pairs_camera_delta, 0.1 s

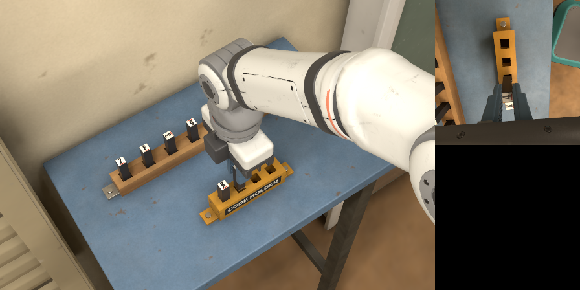R 32 39 887, 5 55 83, 55 68 -49, 13. Camera 854, -4 -55 -84

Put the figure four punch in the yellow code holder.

position x=+0 y=+3 z=+5 grip=-13
